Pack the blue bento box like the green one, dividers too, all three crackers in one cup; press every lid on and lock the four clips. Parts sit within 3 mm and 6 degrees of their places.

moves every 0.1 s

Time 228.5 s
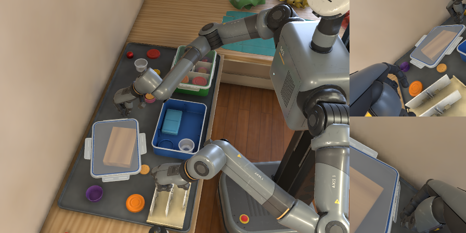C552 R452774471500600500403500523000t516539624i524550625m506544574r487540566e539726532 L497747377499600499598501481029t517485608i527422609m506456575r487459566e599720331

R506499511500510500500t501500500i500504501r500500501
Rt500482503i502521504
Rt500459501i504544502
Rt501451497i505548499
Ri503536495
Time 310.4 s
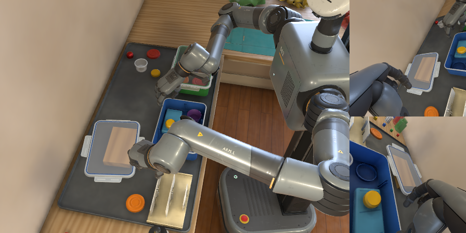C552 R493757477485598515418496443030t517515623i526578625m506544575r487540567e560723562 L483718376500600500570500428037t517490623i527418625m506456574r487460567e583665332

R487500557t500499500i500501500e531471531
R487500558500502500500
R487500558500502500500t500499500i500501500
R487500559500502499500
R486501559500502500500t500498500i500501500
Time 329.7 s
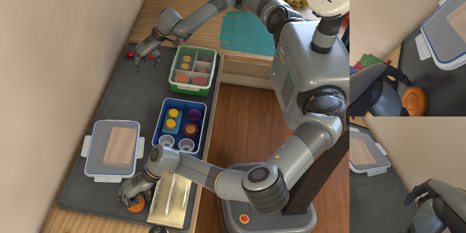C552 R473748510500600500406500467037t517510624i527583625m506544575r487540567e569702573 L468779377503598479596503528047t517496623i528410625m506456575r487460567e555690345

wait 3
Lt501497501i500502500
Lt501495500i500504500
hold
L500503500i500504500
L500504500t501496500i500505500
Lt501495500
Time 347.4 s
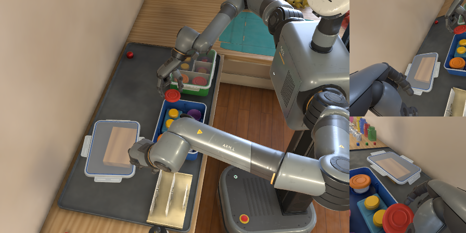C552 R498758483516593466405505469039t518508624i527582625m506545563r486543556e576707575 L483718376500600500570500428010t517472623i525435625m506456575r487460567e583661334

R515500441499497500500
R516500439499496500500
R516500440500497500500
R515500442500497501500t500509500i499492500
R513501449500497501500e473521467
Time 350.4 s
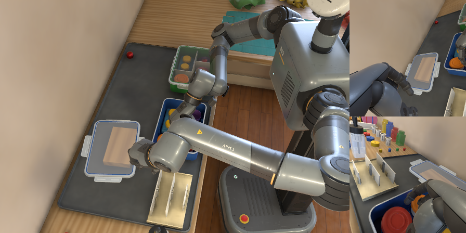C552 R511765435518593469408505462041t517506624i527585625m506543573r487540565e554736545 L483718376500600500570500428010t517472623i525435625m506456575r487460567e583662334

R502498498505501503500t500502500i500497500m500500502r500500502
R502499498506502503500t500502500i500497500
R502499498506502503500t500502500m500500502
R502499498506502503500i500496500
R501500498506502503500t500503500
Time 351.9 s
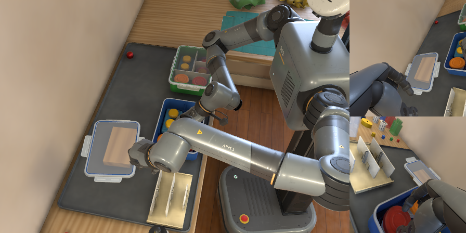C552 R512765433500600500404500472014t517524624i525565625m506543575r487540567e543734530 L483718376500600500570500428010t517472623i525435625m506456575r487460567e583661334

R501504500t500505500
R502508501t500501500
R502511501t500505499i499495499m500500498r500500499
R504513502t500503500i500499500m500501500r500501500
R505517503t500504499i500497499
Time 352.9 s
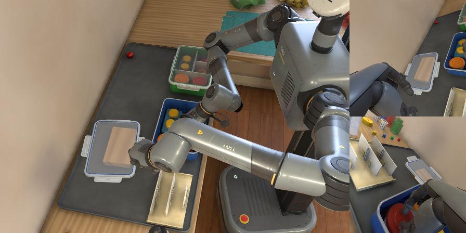C552 R513767433500600499404500472004t517531622i525560624m506543573r487541565e544735530 L483718376500600500570500428010t517472623i525435625m506456575r487460567e583661334

R497488499t500496501e493493497
R499489500r500500501
hold
hold
R500500500
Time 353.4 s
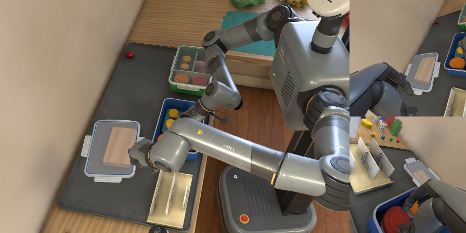C552 R513764433500600500404500472010t516528623i525565624m506543575r487540567e543734529 L483717376500600500570500428010t517472623i525435625m506456575r487460567e583661334

R500499500
R500490500
R499482502
R496485511500501500500
R491492522499503500500t500499500i500501500
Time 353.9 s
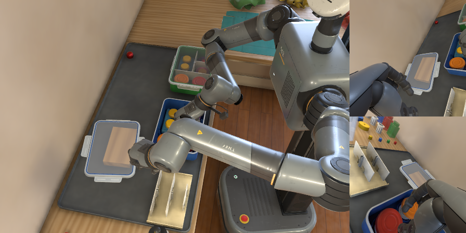C552 R511758436500600499404500473010t516528623i525565624m506543575r487540567e542732530 L483718376500600500570500428010t517472623i525435625m506456575r487460567e583661334

R483497536499505500500
R478499547498506500500t500498500i500502500e517491540
R476501554498507500500e522488545
R475501557498508500500t500498500i500502500e525486544
R475501558498508500500
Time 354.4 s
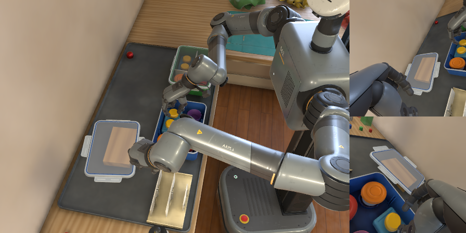C552 R499758463500600495401499486013t516526623i525567624m506543575r487540567e552727551 L483718376500600500570500428010t517472623i525435625m506456575r487460567e583661334

R474500558498508500500t500498500i500502500
R474500557498507500500
R474501557497507500500t500498500i500502500
R474501558498508500500e524477525
R474500558498508500500t500498500i500502500
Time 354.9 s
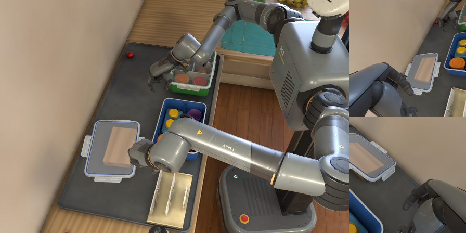C552 R486758491499600491400499498016t516524623i526570624m506543575r487540567e567717568 L483718376500600500570500428010t517472623i525435625m506456575r487460567e583661334

R474500558498508500500
R474501558498508500500t500498500
R473501558498508500500
R474501557498508500500t500498500i500502500
R474500558498508500500e505487505
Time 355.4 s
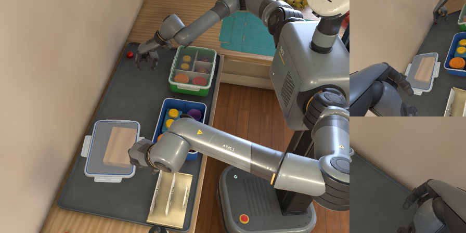C552 R470759525498599486401500514020t516521623i526572625m506543575r487540567e574708574 L483718376500600500570500428010t517472623i525435625m506456575r487460567e583661334

R474500558498508501500t501498500e502490503
R474500557498508501500e497495500
R474501558498508500500t500498500i500502500
R474501558498508500500
R475503556498507500500t500498500
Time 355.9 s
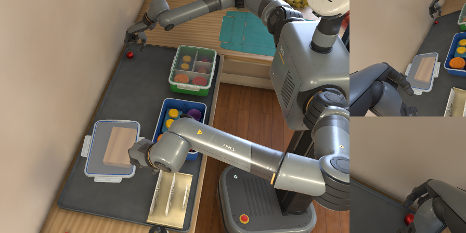C552 R456759556496598482404501529024t517519623i526574625m506543575r487540567e572706574 L483718376500600500570500428010t517472623i525435625m506456575r487460567e583661334

R478510549498507500500
R483518537498506501500
R489523521499504501500
R494522507
R498514499501501500500
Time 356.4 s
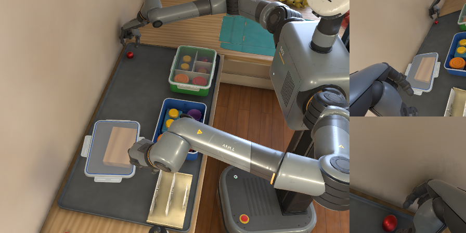C552 R449769570494598479406502535025t517518623i526575625m506543575r487540567e565711569 L483718376500600500570500428010t517472623i525435625m506456575r487460567e583661334

R500505498
hold
hold
R500508495i500501500
R499516491
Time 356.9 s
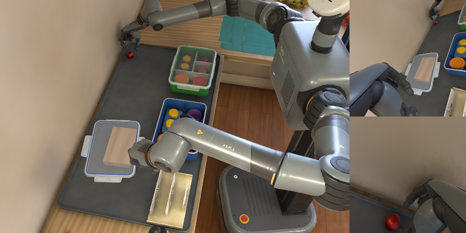C552 R449771568494598480407502536025t517518623i526575625m506543575r487540567e565713569 L483718376500600500570500428010t517472623i525435625m506456575r487460567e583661334

R499519490t500504500i500497500m500500499r500500499
R499516492t500501500i500499500m500501500r500500501
R500509496t500503500i500497500r500500499
Rt500499500i500501500m500500501r500500501
hold
Rt500501500i500498500
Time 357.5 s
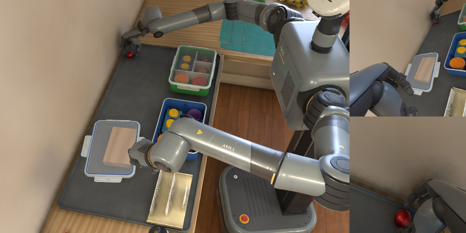C552 R449777566494598480407502536023t517519623i526574625m506544575r487540567e564716567 L483718376500600500570500428010t517472623i525435625m506456575r487460567e583661334

Rt500504500i500496500
hold
R500500500t500504500i500496500
Rt500503500i500496500
Rt500503500i500496500
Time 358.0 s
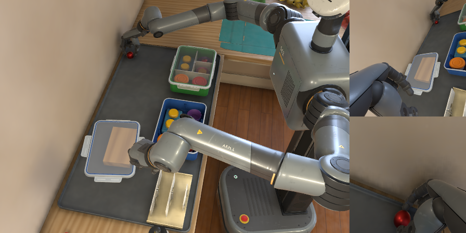C552 R449777566494598480407502536015t517524623i525568625m506544575r487540567e564716567 L483718376500600500570500428010t517472623i525435625m506456575r487460567e583661334

Rt500499500i500501500
Rt501503499i500497499m500500498r500500498
Rt501504499i500496499m500500497r500500497
Rm500500497
Rt500503500m500500497r500500497
Rt500504500m500500497r500500497
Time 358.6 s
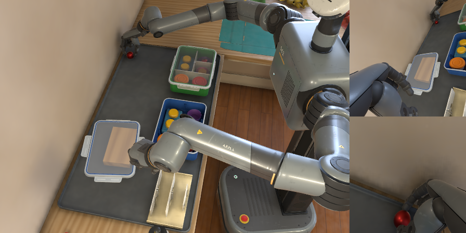C552 R449777566494598480407502536015t517524623i525567624m506544572r487540564e564716567 L483718376500600500570500428010t517472623i525435625m506456575r487460567e583661334

Ri500496499m500500497r500500497
R500498500m500500497
R501490504t500504499m500500497r500501498
R501480507
R504472503
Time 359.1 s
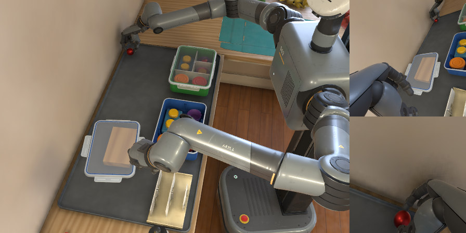C552 R449771567494598480407502536014t516525623i525567624m506544567r487541560e565714568 L483718376500600500570500428010t517472623i525435625m506456575r487460567e583661334

R507467496500499500500e508481511
R512464487500498500500e512477513
R516465478500495500500
R521475470502484501500
R525488464504473501500
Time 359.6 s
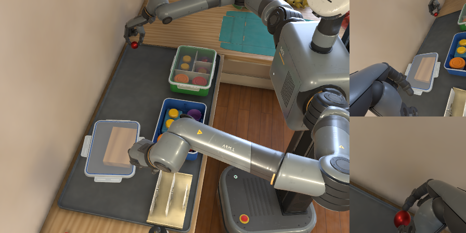C552 R458755557496598482402500520014t516525623i525567624m506544567r487541560e572704575 L483718376500600500570500428010t517472623i525435625m506456575r487460567e583661334

R528497460505468501500
R528500459505467501500
R528500458505467502500
R529500458505466502500
R530500458505466501500
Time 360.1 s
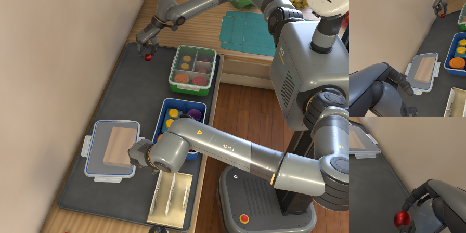C552 R473755535501600492408498460014t516525623i525567624m506544567r487541560e579697578 L483718376500600500570500428010t517472623i525435625m506456575r487460567e583661334

R529500458505467501500
R529500457505467502500t502505499i500495499
R529500457504466501500
R529500458503466499500
R528500458501467496500
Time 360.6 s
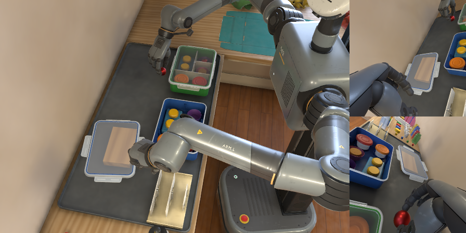C552 R489755513502600501448502414014t517525623i525567624m506544567r487541560e577698577 L483718376500600500570500428010t517472623i525435625m506456575r487460567e583661334

R528500458500467494500
R528500457499466493500
R528500457499467493500
R528500457500467494500
R528500457500466494500
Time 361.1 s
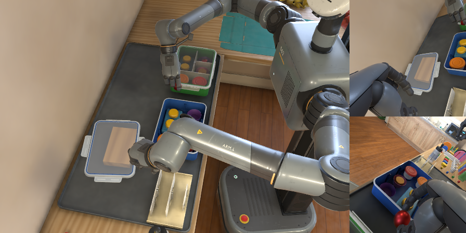C552 R505755490511599505508504400014t517525623i525567624m506544567r487541560e564708570 L483718376500600500570500428010t517472623i525435625m506456575r487460567e583661334

R528500457500467494500
R528500458500468494500e466513470
R527503461500470494500e468511468
R522512469500479496500
R516521477500489498500
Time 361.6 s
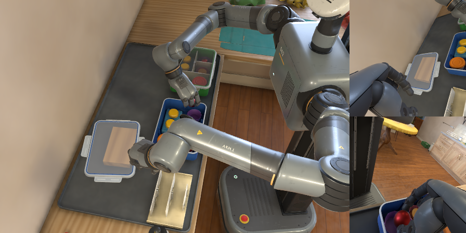C552 R518758471516598513555502417014t517525623i525567624m506544567r487541560e548716554 L483718376500600500570500428010t517472623i525435625m506456575r487460567e583662334

R509525487500496499500
R504523495
R501514499
hold
hold
hold
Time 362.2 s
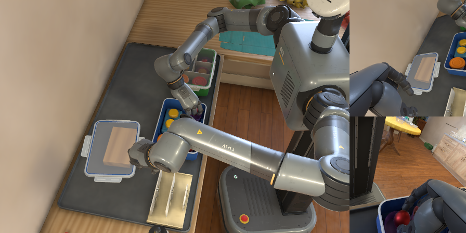C552 R520766468516598513557502418014t517525623i525567624m506544567r487541560e547720552 L483718376500600500570500428010t517472623i525435625m506456575r487460567e583662334

R500505501
R500511502t500504499
R500512501
R500509500t500503500i500497500
R501505500t501501500i500499500
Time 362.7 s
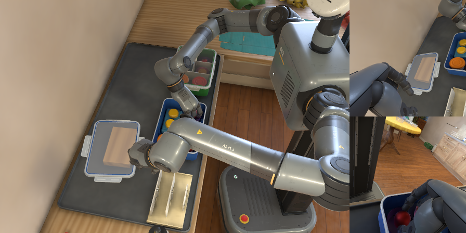C552 R520770469516598513557502418014t516525623i525567624m506544567r487541560e548722551 L483718376500600500570500428010t517472623i525435625m506456575r487460567e583662334

Rt501500500i500501500
Rt500499500i500501500
Rt500498500i500502500
Rt500496500i500503500m500500501r500500501
Ri500504500m500500504r500499503
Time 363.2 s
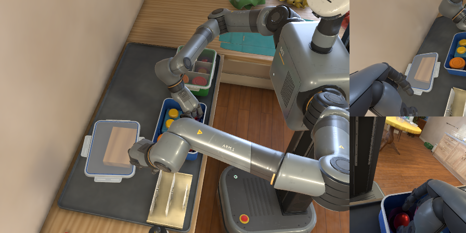C552 R520771469516598513557502418018t517522623i526570625m506544567r487541560e548722551 L483718376500600500570500428010t517472623i525435625m506456575r487460567e583662334

Rt500497500m500500506r500499505
Ri500502500m500500505r500499505
Rm500500504
Ri500501500r500500502
hold
hold
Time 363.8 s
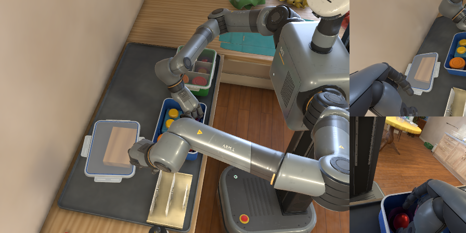C552 R520771469516598513557502418022t517520623i526573625m506544574r487540566e548722551 L483718376500600500570500428010t517472623i525435625m506456575r487460567e583662334

R500492500 L501500488500494500500
R500484500 L502500474500487500500
R500476500 L504500457500480500500
R501472499500501500500 L505499446500475501500
R500473499499507502500 L505500441500473501500
